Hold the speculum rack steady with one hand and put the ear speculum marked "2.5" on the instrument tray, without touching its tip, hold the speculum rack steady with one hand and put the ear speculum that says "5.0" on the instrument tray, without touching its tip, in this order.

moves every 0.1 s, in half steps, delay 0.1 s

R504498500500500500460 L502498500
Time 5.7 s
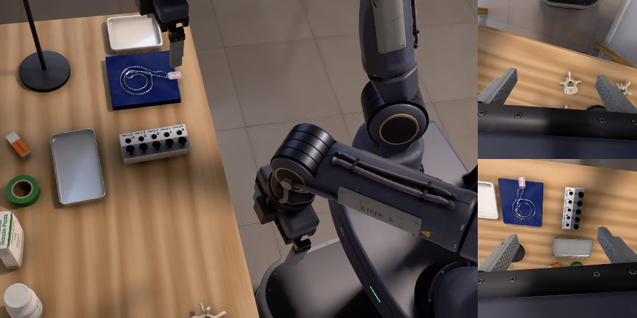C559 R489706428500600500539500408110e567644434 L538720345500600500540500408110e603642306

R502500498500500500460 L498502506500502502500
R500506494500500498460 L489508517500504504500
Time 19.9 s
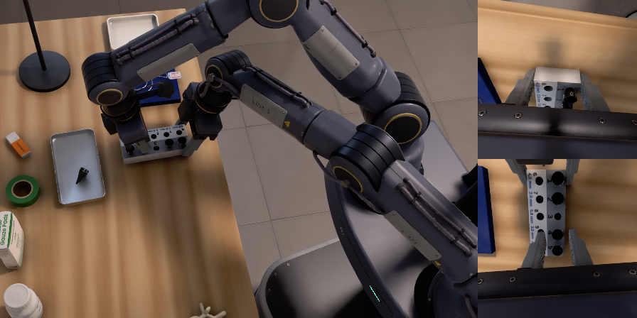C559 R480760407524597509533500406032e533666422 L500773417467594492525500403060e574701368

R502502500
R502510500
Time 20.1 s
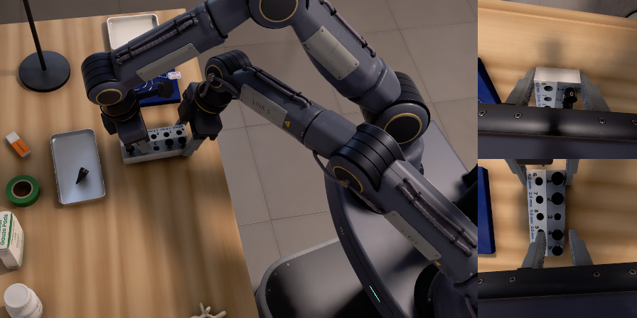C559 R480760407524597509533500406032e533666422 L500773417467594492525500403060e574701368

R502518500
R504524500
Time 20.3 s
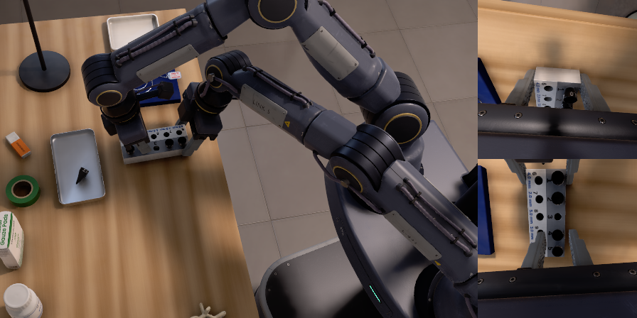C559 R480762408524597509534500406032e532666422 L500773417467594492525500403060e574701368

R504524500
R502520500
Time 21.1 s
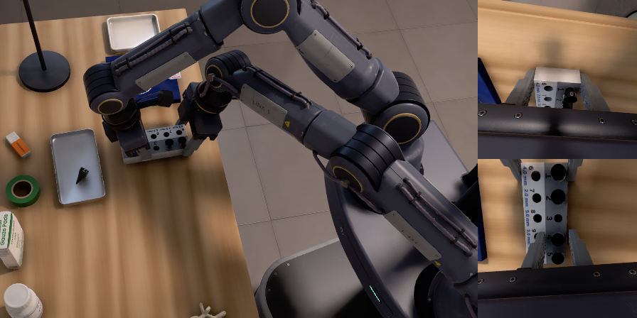C559 R480768408524597509534500406032e530669422 L500773417467594492525500403060e574701368

hold
hold
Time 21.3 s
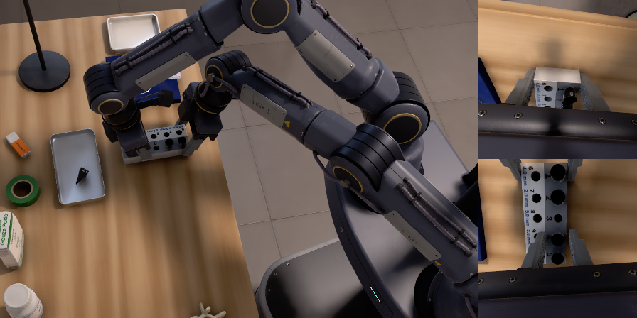C559 R481768408524597509534500406031e530669422 L500773417467594492525500403060e574701368

hold
hold
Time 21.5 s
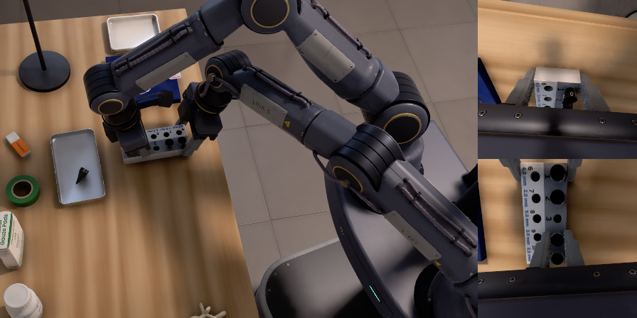C559 R481768408524597509534500406018e530669422 L500773417467594492525500403060e574701368

hold
R502492500
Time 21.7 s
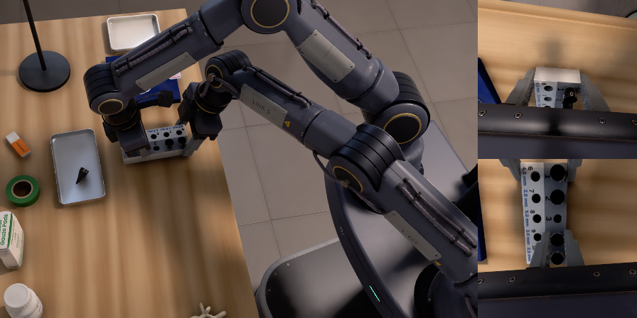C559 R481768408524597509534500406017e530669422 L500773417467594492525500403060e574701368

R502484500
R500470498500498502500e507494508
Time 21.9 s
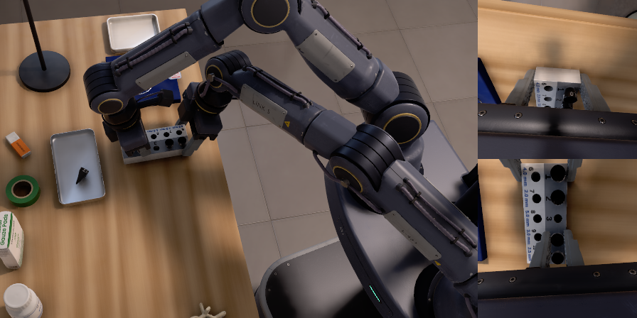C559 R481767408524597509534500406017e530669422 L500773417467594492525500403060e574701368

R500456498498498502500
R494452498496496506500
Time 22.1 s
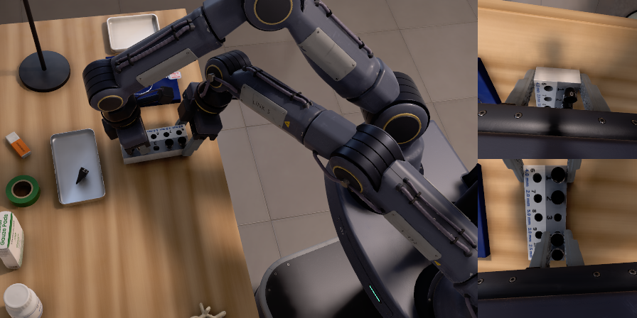C559 R480764408524597509534500406017e531668422 L500773417467594491525500403060e574701368

R484462499491492513500
R476478498485488519500
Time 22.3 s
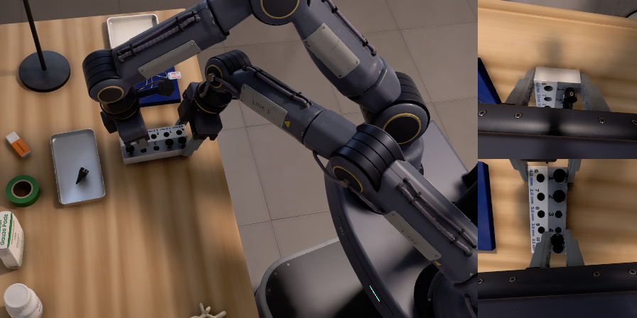C559 R479759408521598507536499407017e533666423 L500773417467594492525500403060e574701368

R468490496482484523500
R464494497480482528500
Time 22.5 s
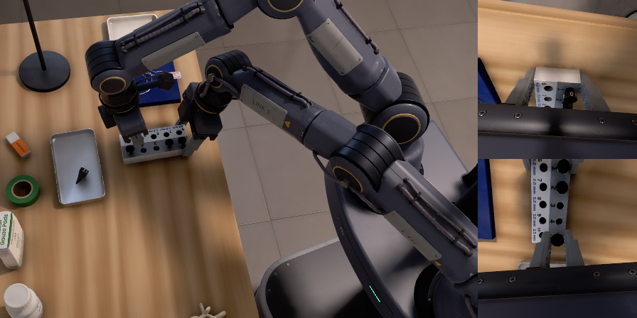C559 R476757408513599502540497409017e535664425 L500773417467594492525500403060e574701368

R462496497480482528500
R462496497480482528500
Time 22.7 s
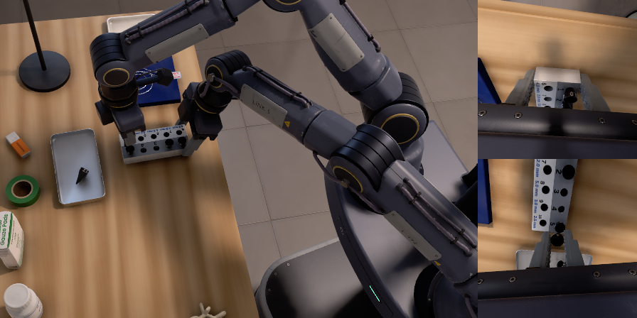C559 R472757407504600496547494412017e537663428 L500773417467594492525500403060e574701368

R462498495478482528500
R462500497478482530500
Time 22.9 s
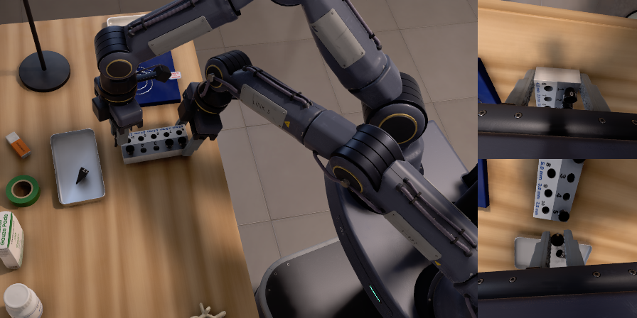C559 R467757407495599488554493416017e538663431 L500773417467594492525500403060e574701368

R464506497480482530500
R464510497480482528500
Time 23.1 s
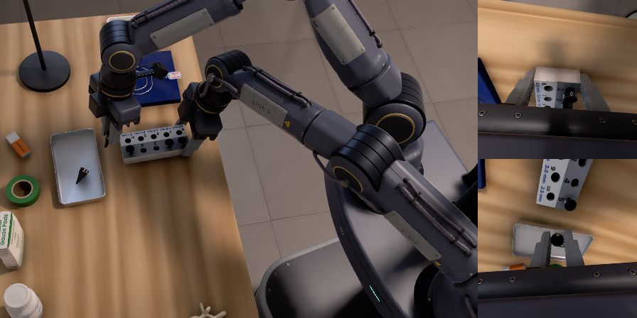C559 R463757407485597479560492420017e539664435 L500773417467594492525500403060e574701368

R464514497480482528500
R462516497478482528500
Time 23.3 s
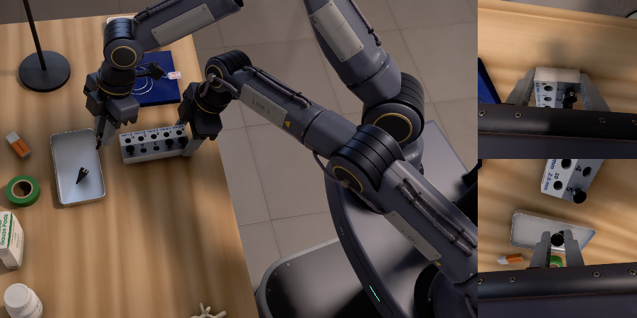C559 R459759406477593471566493425017e539666439 L500773417467594492525500403060e574701368

R464518495480482528500
R464516497480482528500
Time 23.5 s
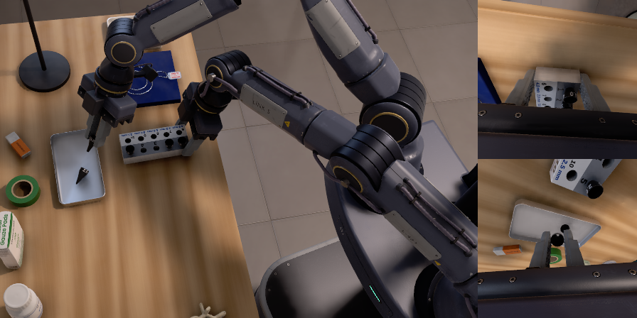C559 R455761406471588462572494430017e539670444 L500773417467594492525500403060e574701368

R466516497480484526500
R472512498484486523500
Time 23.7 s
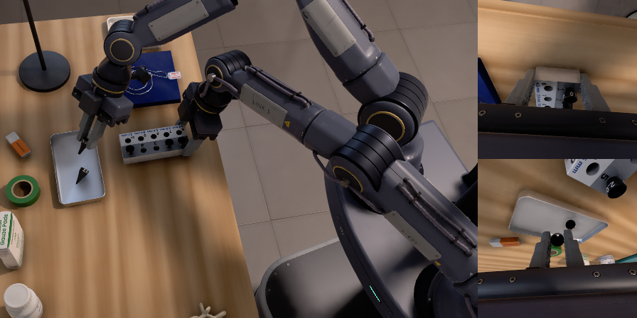C559 R451763406465582454576497436017e538675449 L500773417467594492525500403060e574701368

R480506498489490517500
R490502499493496509500
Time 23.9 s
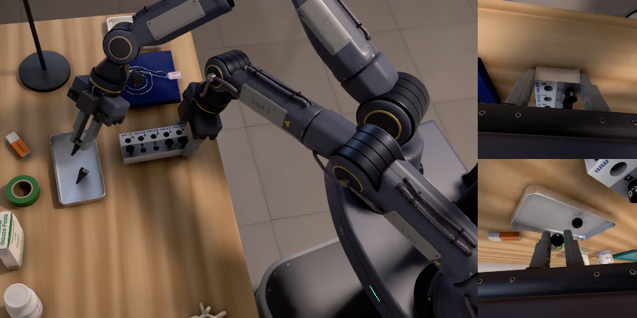C559 R448764406461576448580499439017e537681454 L500773417467594492525500403060e574701368

R498500498496498504500
hold
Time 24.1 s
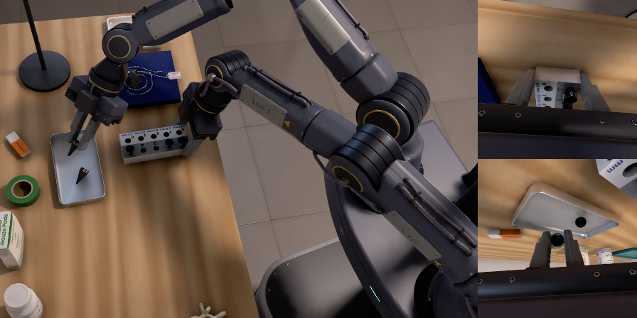C559 R446765406460574446580500440017e537684456 L500773417467594492525500403060e574700368

hold
hold
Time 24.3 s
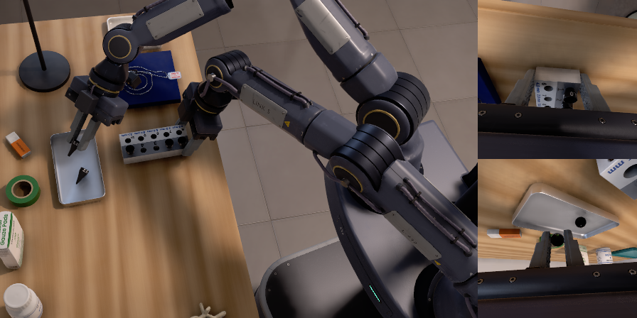C559 R446765405460574446581500441017e537685456 L500773417467594492525500403060e574701368

R502502500
R502506500
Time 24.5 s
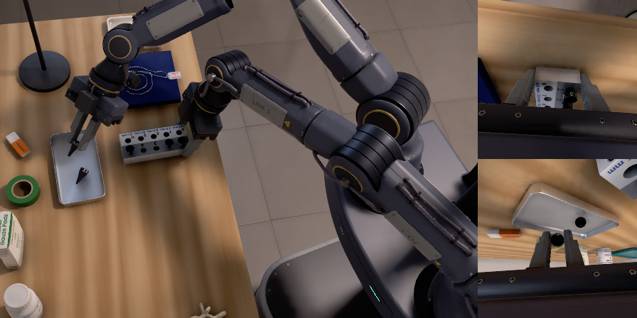C559 R446765405460574446581500441017e537685456 L500773417467594492525500403060e574701368

R502512498
R504518498502502500500
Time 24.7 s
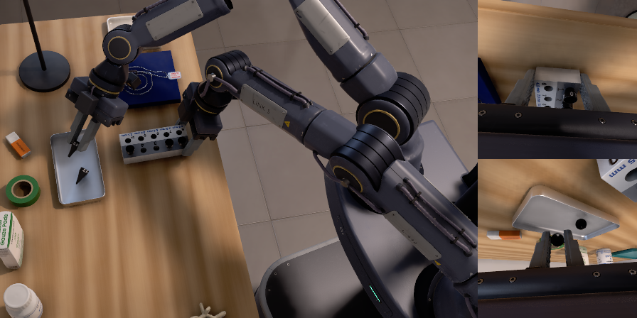C559 R446766405460574446581500441017e537685456 L500773417467594492525500403060e574701368

R504520500
R504520500
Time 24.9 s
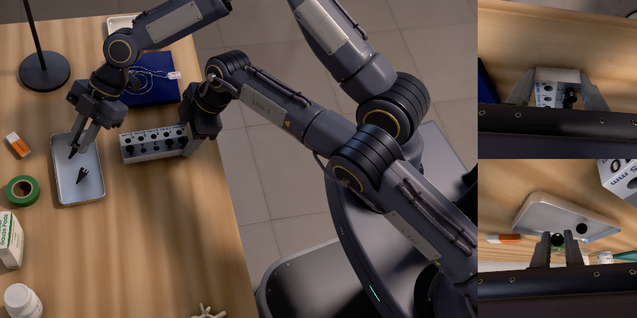C559 R446768405460574447580500440017e536686456 L500773417467594492525500403060e574701368

R502514500
R502508500
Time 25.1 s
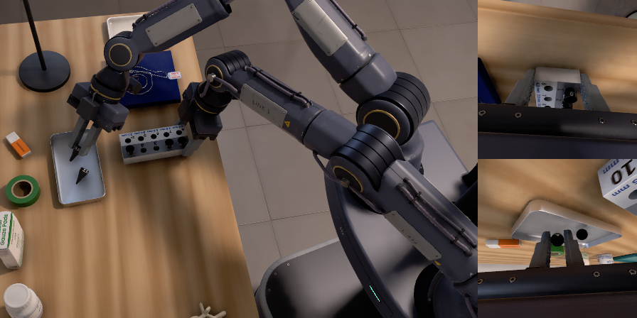C559 R447770405460575447580500440017e536687457 L500773417467594492525500403060e574701368

hold
R502500498
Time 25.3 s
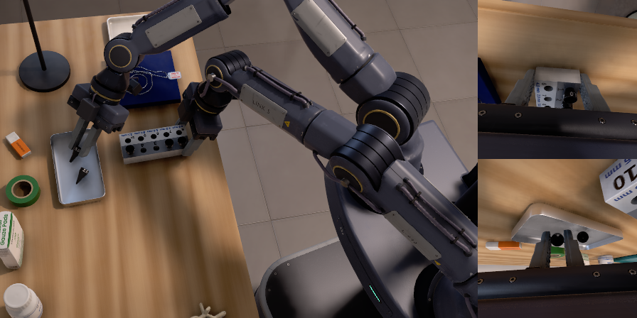C559 R447771406460575447580500440017e535688457 L500773417467594492525500403060e574701368

hold
hold
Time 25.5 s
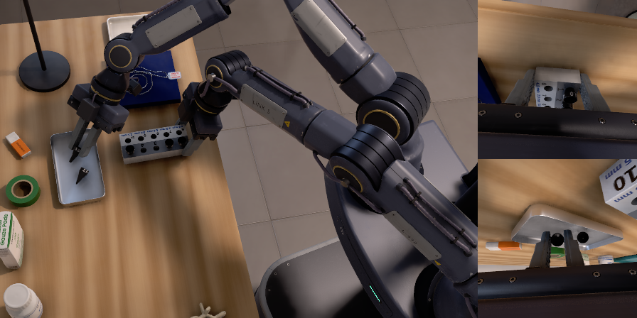C559 R446771405460574447580500440017e535688457 L500773417467594492525500403060e574701368

R502498500500500500514
hold
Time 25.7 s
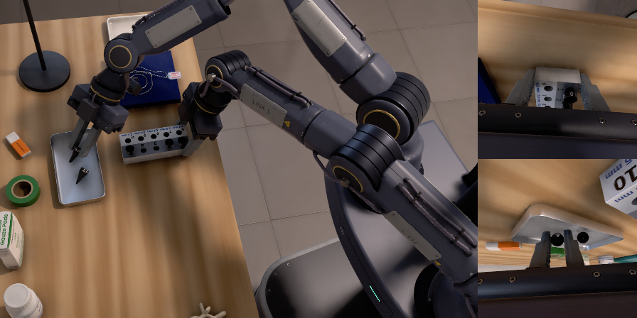C559 R446771405460574447580500440017e535688457 L500773417467594492525500403060e574701368

hold
hold
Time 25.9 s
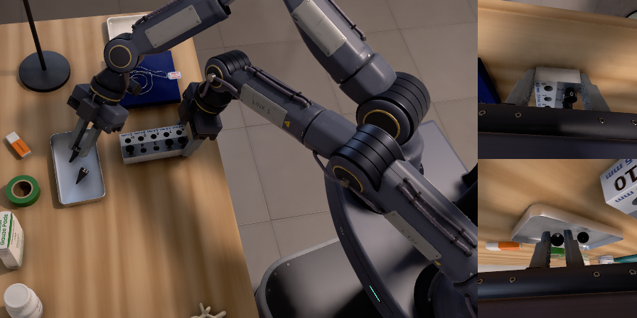C559 R446771405460574447580500440018e535689457 L500773417467594492525500403060e574701368

hold
hold
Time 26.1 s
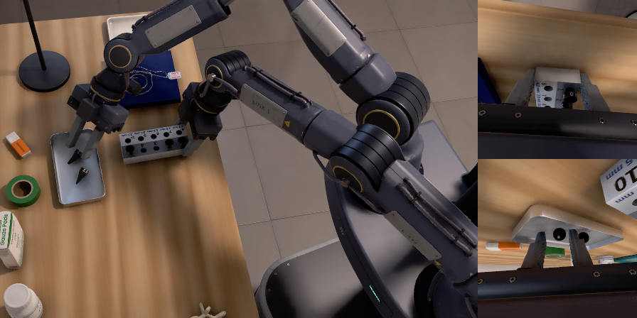C559 R446771406460574447580500440031e535689457 L500773417467594492525500403060e574701368

R504496498
R504490498
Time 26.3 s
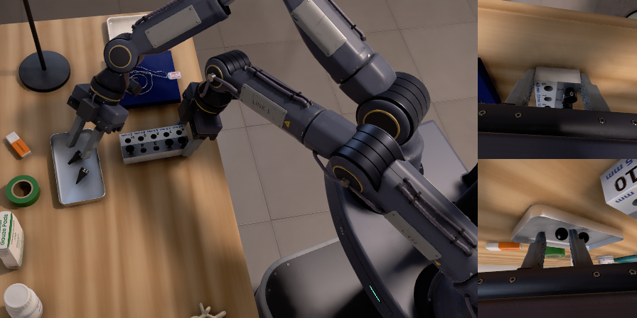C559 R446771406460574447580500440031e535689457 L500773417467594492525500403060e574701368

R504480500
R506460502504500498500
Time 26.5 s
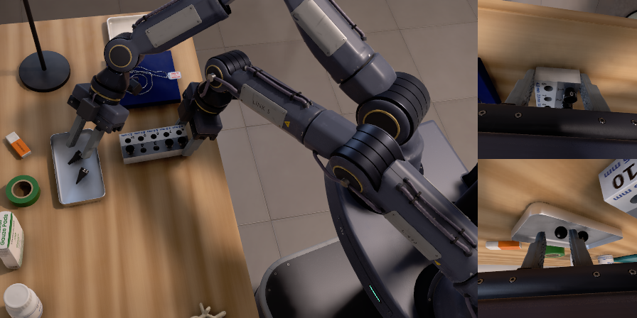C559 R447770405460575447580500440031e536688457 L500773417467594492525500403060e574701368

R508442501508500493500
R512426499513500489500
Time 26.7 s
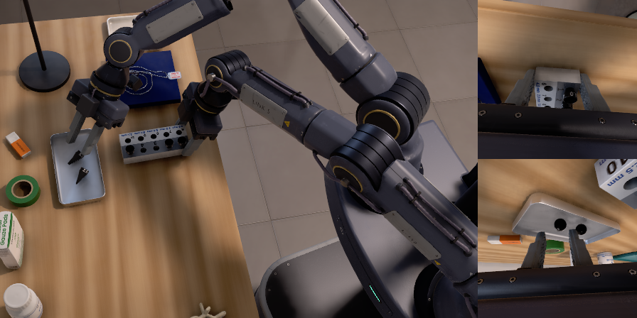C559 R447766406461576448580500440031e536685456 L500773417467594491525500403060e574700368

R516418499519500485500
R518414499523500482500
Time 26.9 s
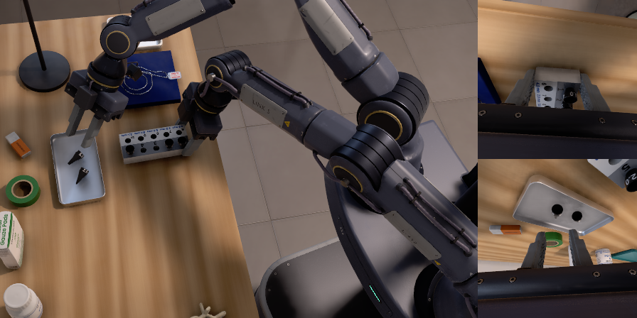C559 R448758406464580452580500440031e538679452 L500773417467594492525500403060e574701368

R518422499523500484500
R514440497519500487500
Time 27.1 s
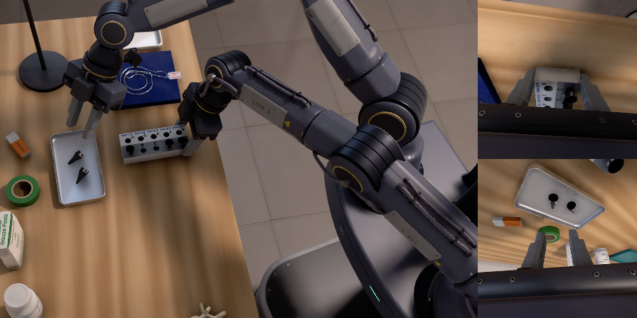C559 R450749406470586459580500440031e539671447 L500773417467594492525500403060e574701368

R510460497513500491500
R506482500
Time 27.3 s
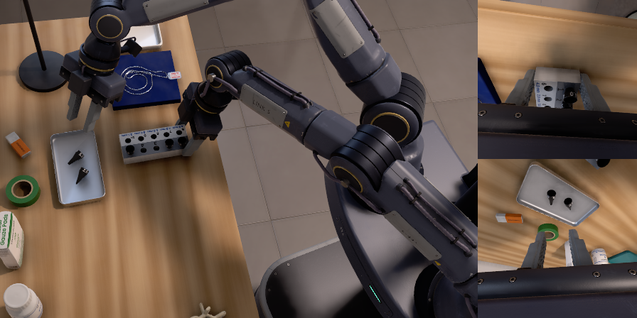C559 R451744405474590465580500440031e540667442 L500773417467594492525500403060e574701368

hold
hold
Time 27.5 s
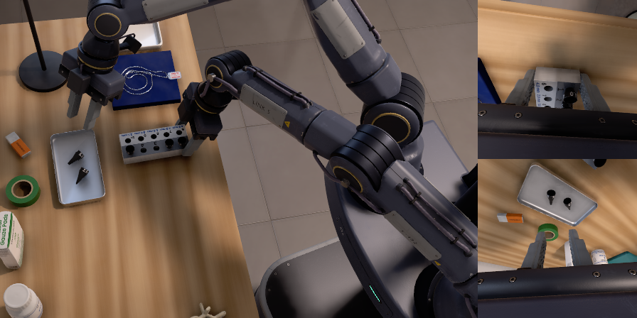C559 R451742406474590466580500440031e540666441 L500773417467594492525500403060e574701368

hold
R504498498
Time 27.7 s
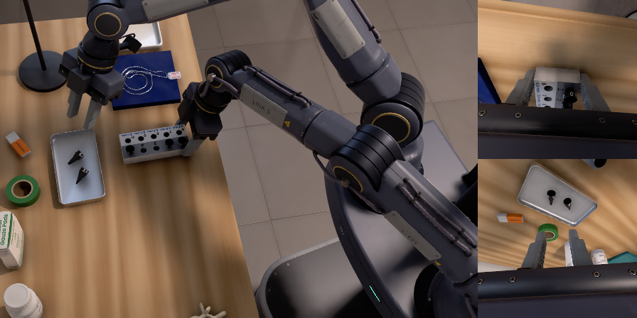C559 R451742406474590466580500440031e540666441 L500773417467594492525500403060e574701368

hold
L504498498500500500526
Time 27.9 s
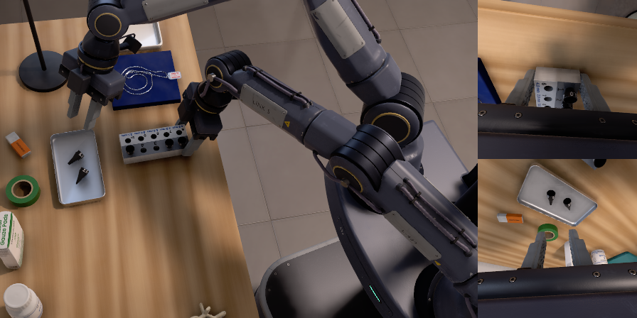C559 R451742406474590466580500440031e540666441 L500773417467594492525500403060e574701368

hold
hold
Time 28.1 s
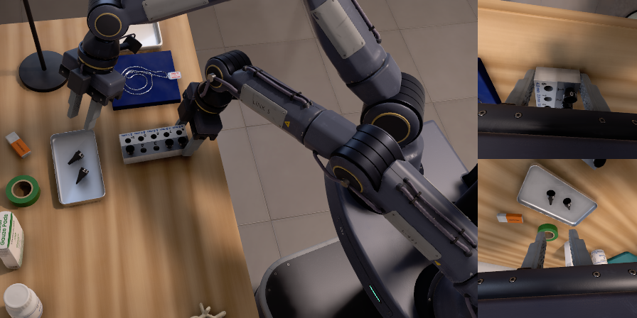C559 R451742406474590466580500440031e540666441 L500773417467594492525500403060e574701368

hold
hold
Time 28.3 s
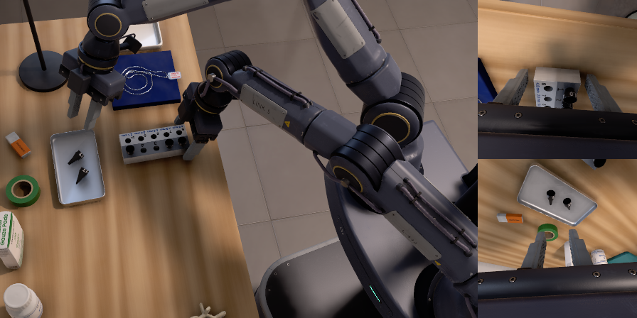C559 R451742406474590466580500440031e540666441 L500773417467594491525500403085e574700368

hold
L504494500
L506486500
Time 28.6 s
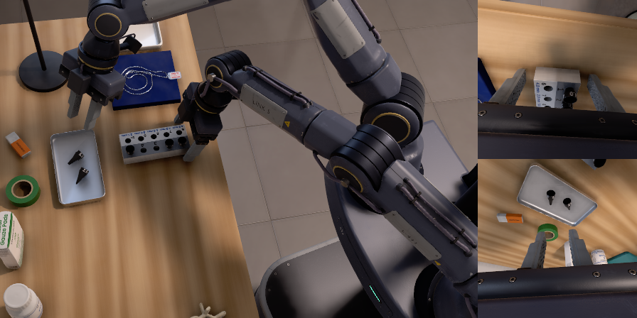C559 R451742406474590466580500440031e540666441 L500773417467594491525500403086e574700368

L512474499
L520460495
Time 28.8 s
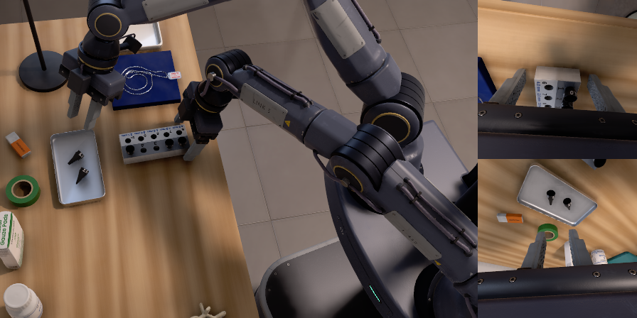C559 R451743406474590466580500440031e540666441 L500772418467594492525500403086e574700368

L525448484
L530442466
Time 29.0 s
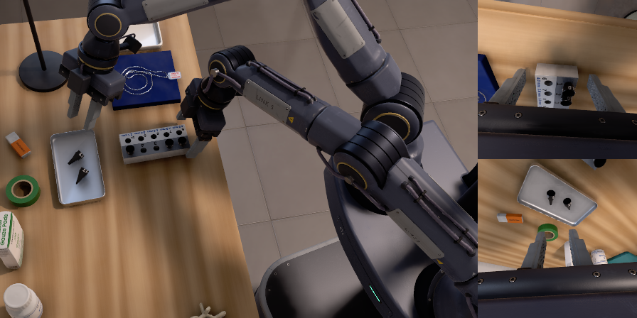C559 R451743406474590466580500440031e540666441 L502769417467594492525500403086e575695368

L532444447e513408453
L533448437
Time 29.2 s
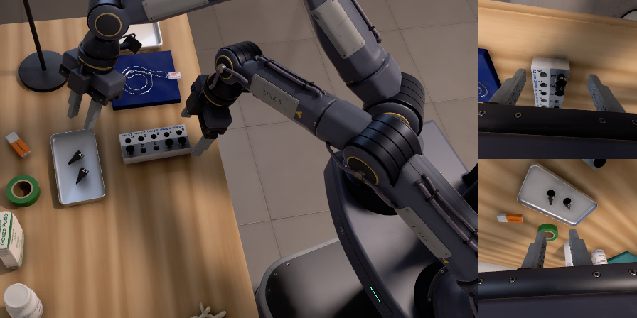C559 R451742406474590466580500440031e540666441 L505761413467594492525500403086e577681362

L528458442
L521470458
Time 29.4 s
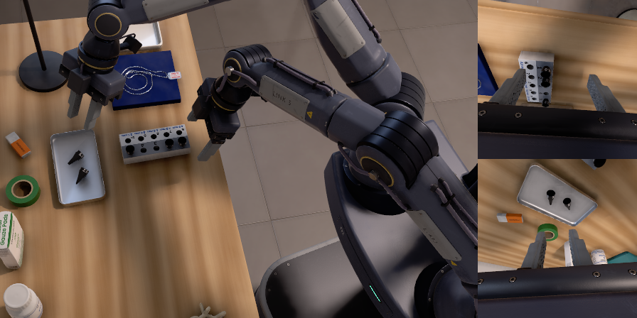C559 R451742405474590466580500440031e540666441 L508757408467594492525500403086e578676359

L512482475
hold
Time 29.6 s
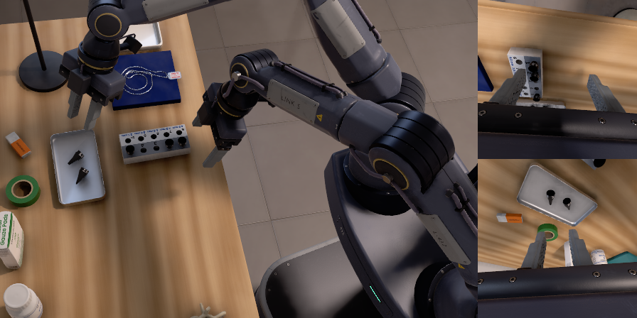C559 R451742405474590466580500440031e540666441 L510754403467594492525500403086e580671355

hold
hold
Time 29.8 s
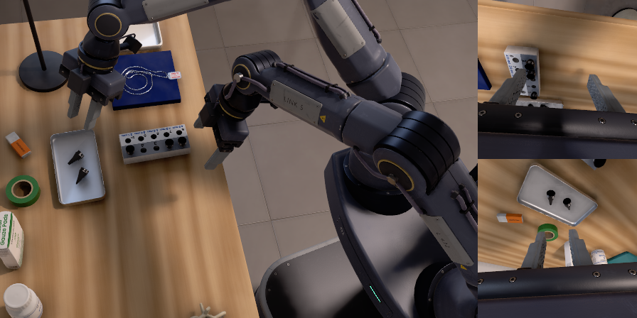C559 R451742406474590466580500440031e540666441 L510753402467594492525500403086e580669354

hold
hold
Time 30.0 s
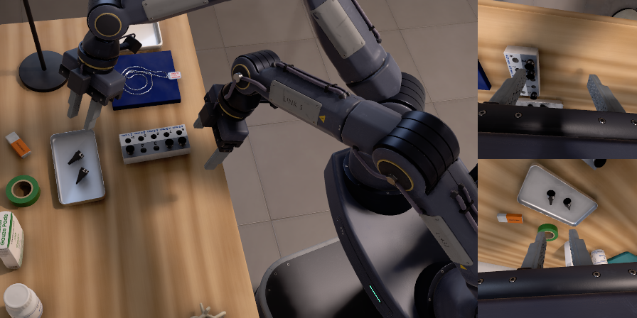C559 R451743406474590466580500440031e540666441 L510753402467594492525500403086e580670354

hold
hold
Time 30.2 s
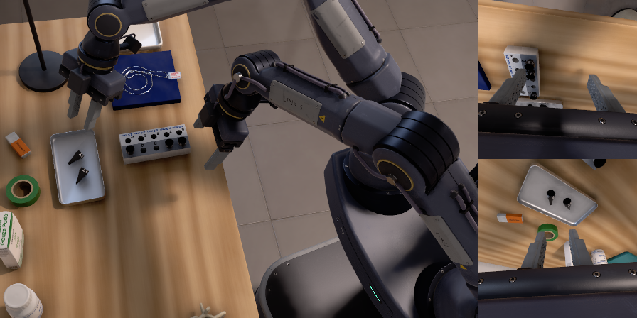C559 R451742406474590466580500440031e540666441 L510753402467594492525500403086e580670354

hold
hold
